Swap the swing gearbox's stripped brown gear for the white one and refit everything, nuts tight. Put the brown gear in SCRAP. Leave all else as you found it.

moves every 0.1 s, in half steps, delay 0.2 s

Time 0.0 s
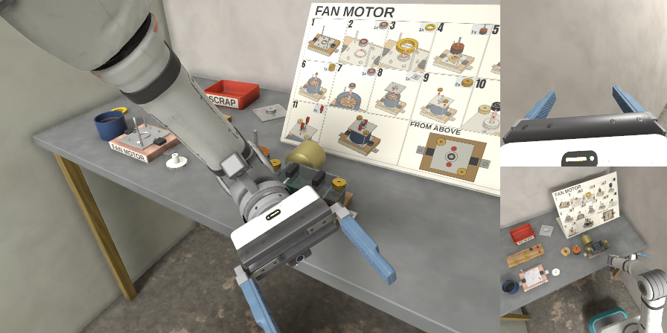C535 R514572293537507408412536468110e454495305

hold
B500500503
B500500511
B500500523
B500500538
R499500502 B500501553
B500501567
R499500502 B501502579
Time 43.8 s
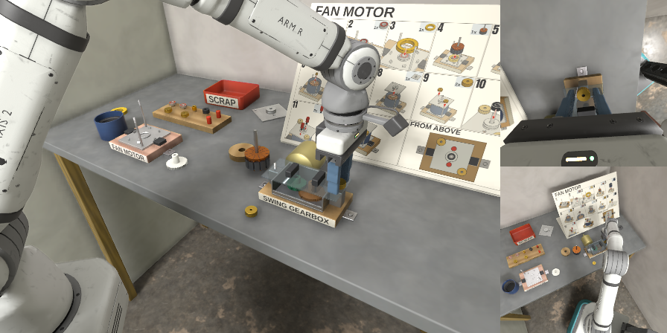C535 R534600375500600500431500428034e458498345

R500500500500628498500
R500500500500628498500
R500500500500628500500
R500498500500628500500
R500500500500628500500
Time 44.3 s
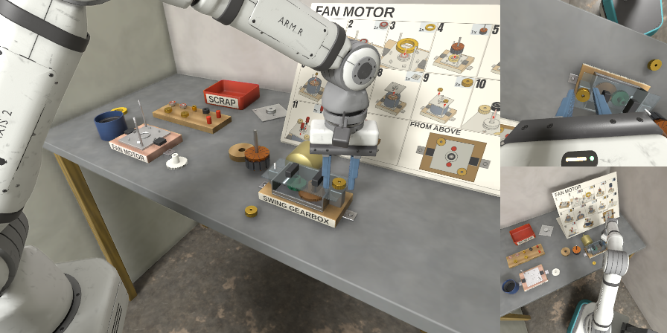C535 R534600375500600500405500531034e458498345

R500500500500626498500
R500500500500626498500
R500500500500628500500
R500500500500628500500
R500500500500628500500
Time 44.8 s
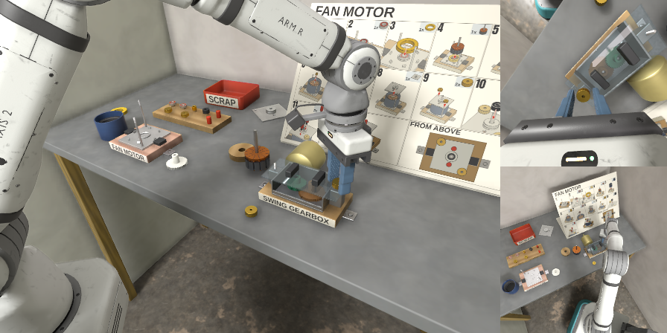C535 R534600375500600500486500599034e458498345

R500498500500626498500
R500500500500628498500
R500500500500628498500
R500500500500628500500
R500500500500626498500
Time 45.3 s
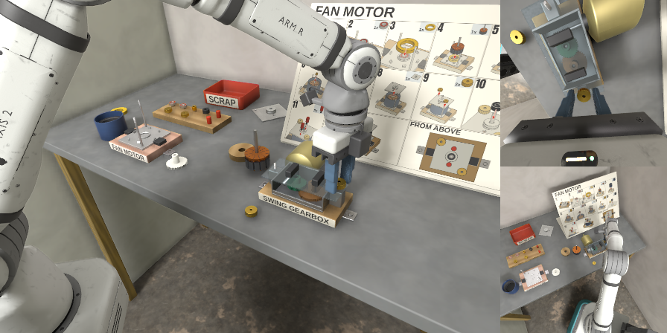C535 R534600375500600500583500555034e458498346

R500500500500626498500
R500500500500628498500
R500498500500626498500
R500500498500610498500
R500500500500588500480
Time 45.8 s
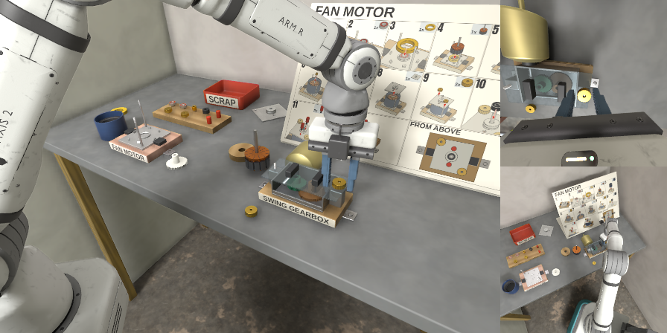C535 R534600375500600500586500450034e458498346

R500500500500552500500
hold
hold
R500500500500500500500
hold
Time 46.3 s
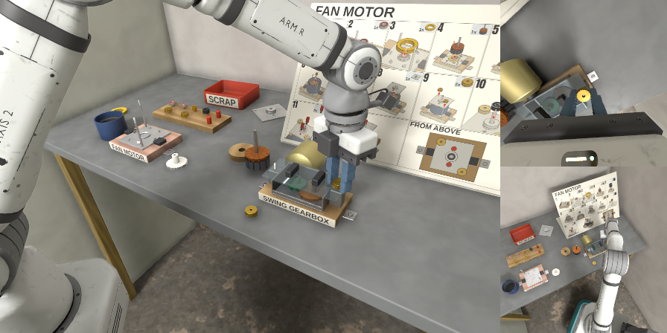C535 R535600375500600500549500413024e458498346

R500500500500494500500
R500500500500468500500
R500500500500436500500
R500498500500404500500
R500498500500384502500
R498498500500374502500
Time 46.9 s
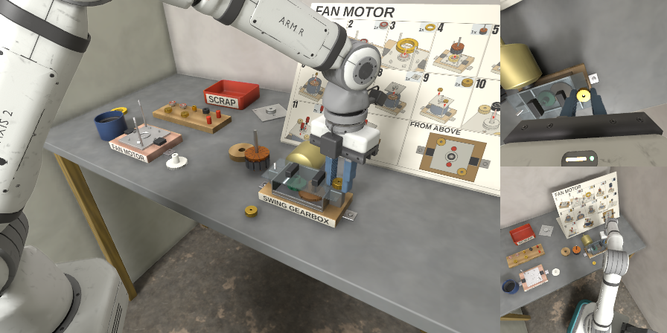C535 R535600375500600500573500431024e458498346

R498498500500372502500
R498498500500372502500
R498498500499372504500
R498498500499374504500
R498500500499374504500
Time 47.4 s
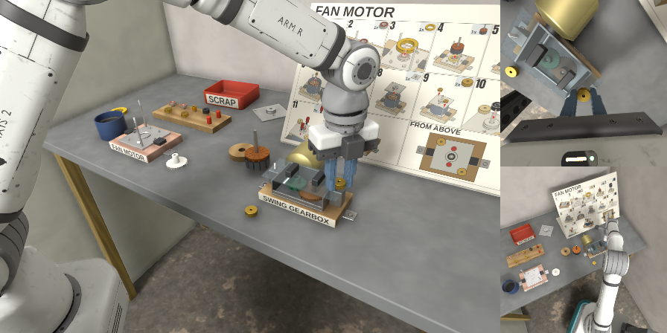C535 R535600375501600500594499534024e458498345

R498498500499372504500
R498498500496372503500
R498498500496372503500
R498498500496372503500
R498498500496372503500
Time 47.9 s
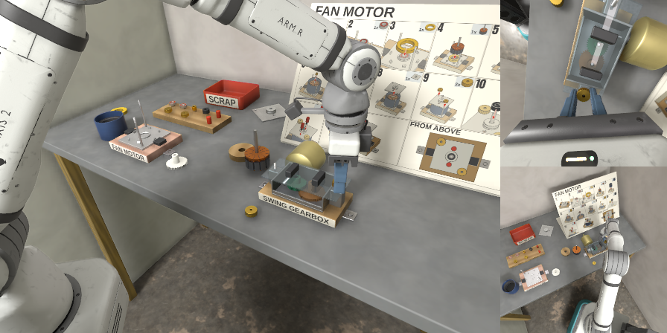C535 R535600375501600502511498599024e458498345

R498498500496372503500
R498498500496372501500
R498498500496372501500
R498498500496372501500
R498498500498372500500
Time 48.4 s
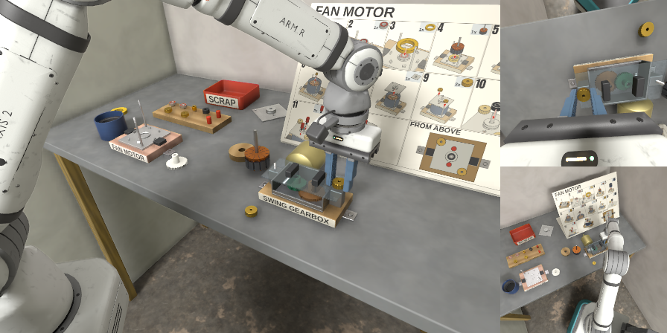C535 R535600375500600502415499553024e458498345

R498498500498374500500
R498498500498374500500
R500498500498372500500
R500500500500372500500
R500500500500372500500
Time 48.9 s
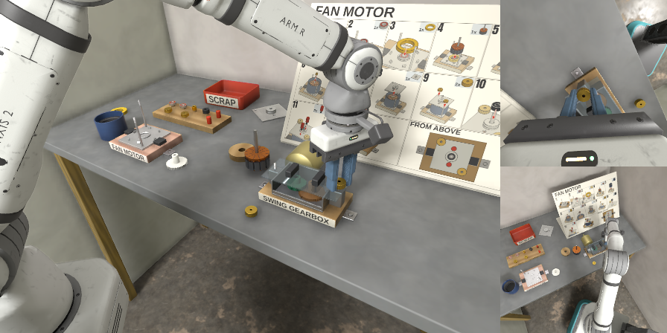C535 R535600375499600500415500447024e458498345

R500498500500376500500
R500500500500390500500
R500500500500412500500
R500500500500448500500
R500500500500478500500
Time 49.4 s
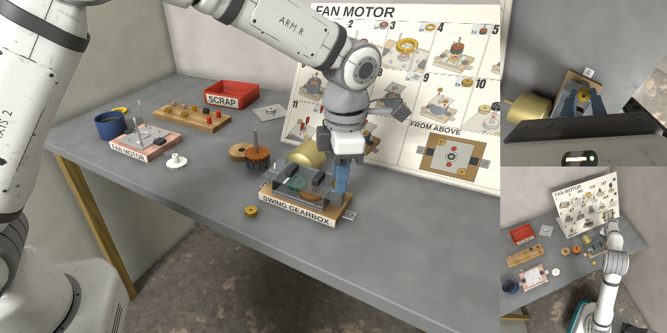C535 R535599375500600500503500400024e458498345

hold
hold
R500500500500502500510
hold
hold
hold
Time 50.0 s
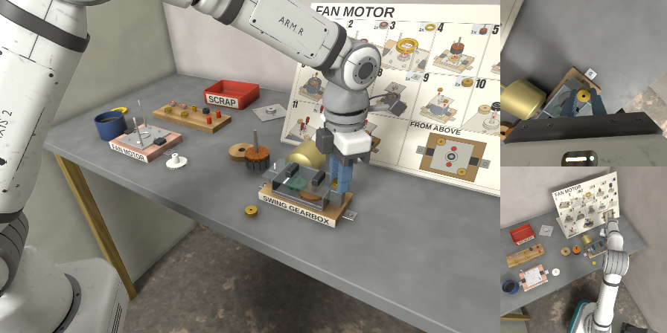C535 R535599375500600500519500402024e458498345

R500498500500504500500
R500498500500532500500
R500500500500564500500
R500500500500596500500
R500500500500616498500
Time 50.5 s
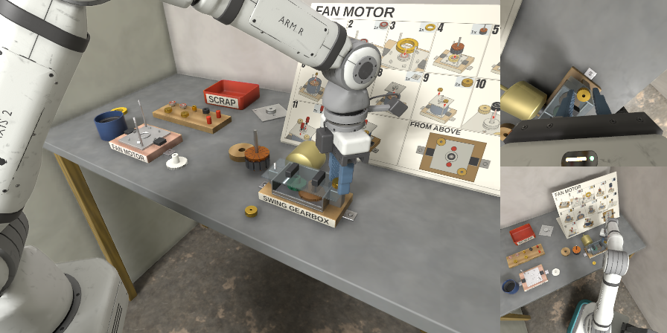C535 R535599375500600500510500401034e458498345

R500498500500626498500
R498500500500626500500
R500500500500626500500
R500500500500628500500
R500500500500628498500
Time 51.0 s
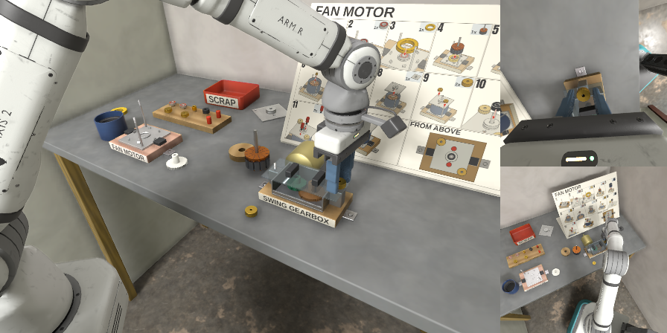C535 R534599375500600500423500436034e458498345

R500500500500628498500
R500500500500628500500
R500498500500628500500
R500500500500626500500
R500500500500626498500
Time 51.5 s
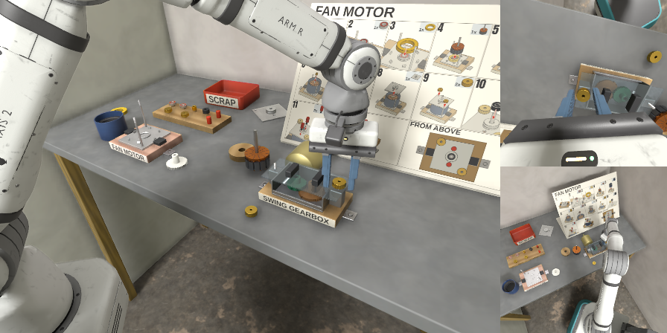C535 R535599375500600500409500541034e458498345

R500500500500628498500
R500498500500628500500
R500500500500626500500
R500500500500626500500
R500500500500628498500
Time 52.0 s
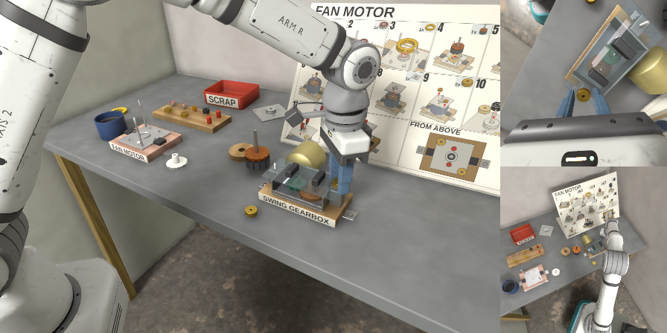C535 R534599375500600500497500600034e458498345

R500498500500628498500
R500500500500628498500
R500500500500628498500
R500500500500626498500
R500500500500626498500
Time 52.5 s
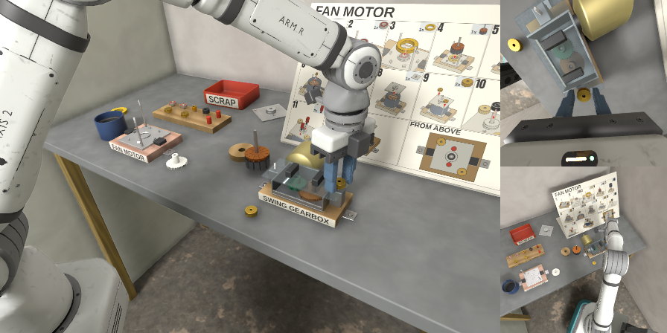C535 R535599375500600500589500546034e458498345

R500500500500628498500
R500500500500624500500
R500500500502610500500
R500500500500588498479
R500498500500552498500
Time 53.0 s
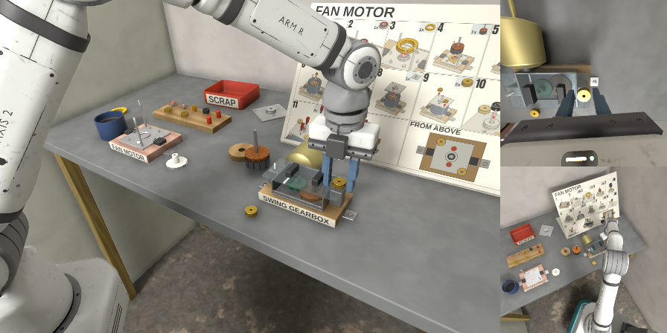C535 R535599375500600500581500441034e458498346

R500498500500520500500
hold
R500498500500494500500
R500498500500468500500
R500496500500436502500
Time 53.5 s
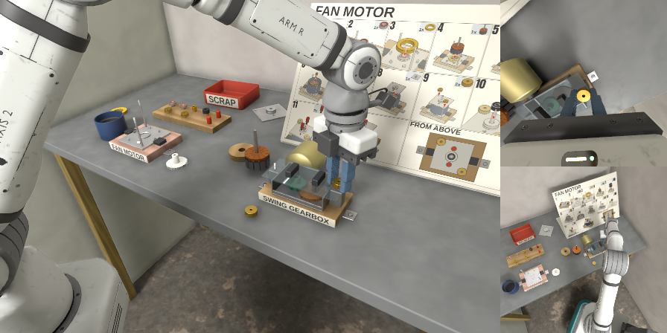C535 R535600375500600500550500413024e458498345

R500496500500404502500
R500496500500384502500
R500496500500374502500
R498496500500372502500
R498496500499372504500
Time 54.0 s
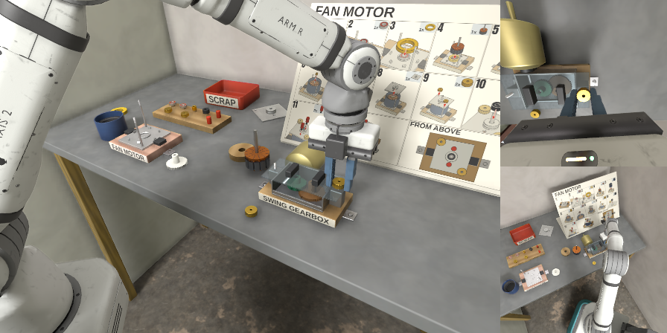C535 R535599375501600500591499458024e458498345

R498496500499374504500
R498496500499374504500
R498496500499372504500
R498496500497372505500
R498496500496372503500
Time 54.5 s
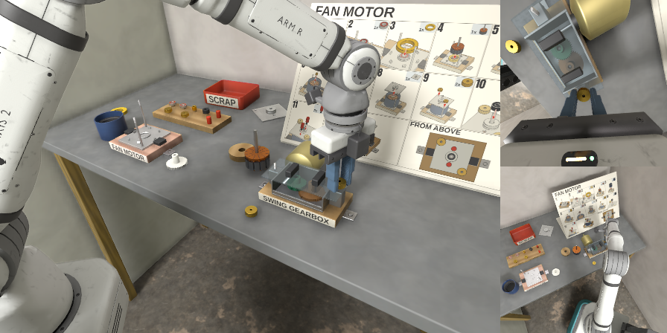C535 R535599375501600501578498563024e458498345

R498496500496372503500
R498496500496372503500
R498496500496372503500
R498496500496372501500
R498496500496372501500
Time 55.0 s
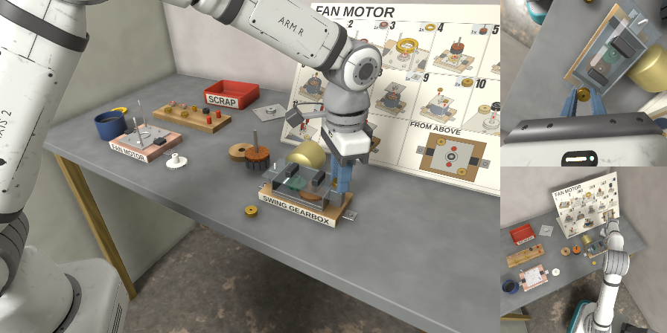C535 R535599375500600502477499597024e458498345

R498496500498372500500
R498496500498374500500
R498496500498374500500
R498496500498372500500
R498496500498372500500
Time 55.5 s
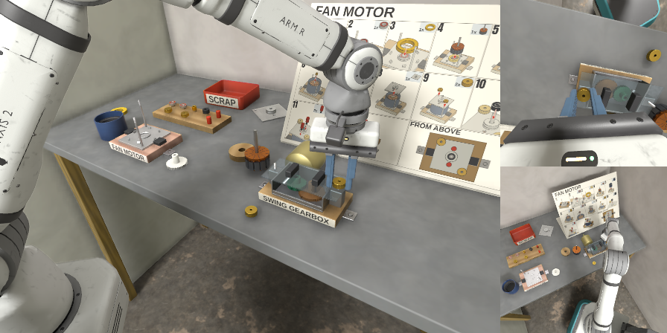C535 R535599375500600501402499522024e458498345

R500496500498372500500
R500496500498372500500
R500496500498372500500
R500496500500376500500
R500496500500390500500
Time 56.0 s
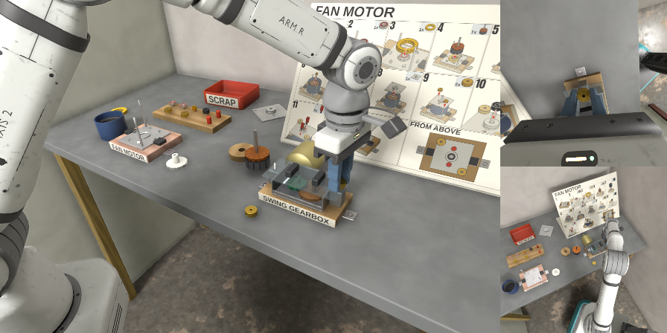C535 R535599375500600500438500421024e458498345

R500496500498412500500
R500494500498448500500
R500490500498480500500
hold
hold
